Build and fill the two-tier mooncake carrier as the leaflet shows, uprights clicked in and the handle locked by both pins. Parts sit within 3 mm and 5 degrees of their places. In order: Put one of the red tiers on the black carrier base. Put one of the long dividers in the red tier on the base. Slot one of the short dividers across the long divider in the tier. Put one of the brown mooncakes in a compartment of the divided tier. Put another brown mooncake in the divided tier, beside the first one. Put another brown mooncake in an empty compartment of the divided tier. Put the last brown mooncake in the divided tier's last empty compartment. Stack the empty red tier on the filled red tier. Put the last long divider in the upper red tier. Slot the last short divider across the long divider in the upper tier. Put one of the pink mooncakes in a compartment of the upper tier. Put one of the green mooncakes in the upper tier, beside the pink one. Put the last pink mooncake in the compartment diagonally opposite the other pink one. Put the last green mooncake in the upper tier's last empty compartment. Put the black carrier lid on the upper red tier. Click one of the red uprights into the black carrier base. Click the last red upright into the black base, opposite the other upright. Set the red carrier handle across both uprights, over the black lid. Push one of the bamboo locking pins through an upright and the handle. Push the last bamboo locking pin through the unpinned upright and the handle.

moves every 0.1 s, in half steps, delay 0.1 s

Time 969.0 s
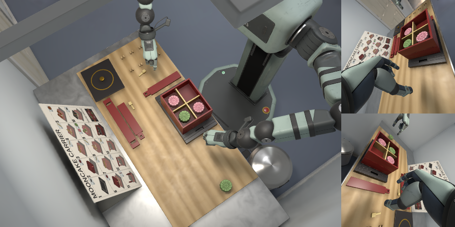C571 R482794410500600500509500400036t512506604i513573605m505536562r491534555e483723500 L540799322500600500596500471039t513496605i513426606m505464562r492466555e625720324

L532542411e504536491
L531546415500498500500e496538491
L531548417
L528550420
L527550426
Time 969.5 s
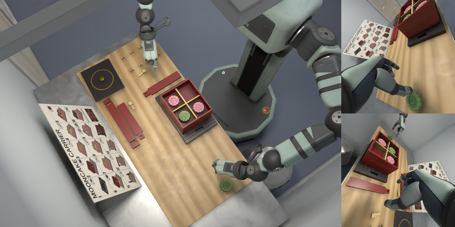C571 R482794410500600500509500400036t512506604i513573605m505536562r491534555e483723500 L549813296500600500596500472039t513496605i513426606m505464562r492466555e623730322

L523544442
L517534459
L511520480
hold
hold
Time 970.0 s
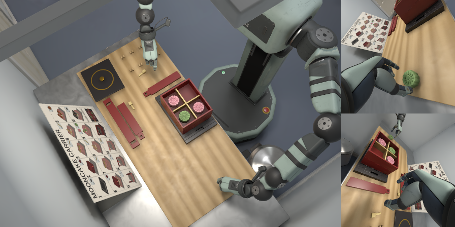C571 R482794410500600500509500400036t512506604i513573605m505536562r491534555e483723500 L552819288500600500596500472039t513496605i513426606m505464562r492466555e619736321

hold
hold
hold
L498512502
L498526502498502502500
L500530502
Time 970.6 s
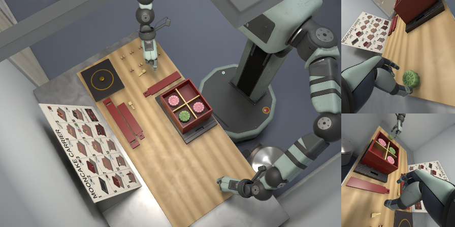C571 R482794410500600500509500400036t512506604i513573605m505536562r491534555e483723500 L551822288499600500596500471039t513496605i513426606m505464562r492466555e618738321

L502524502500502500500
L502518502
L502514502
hold
hold
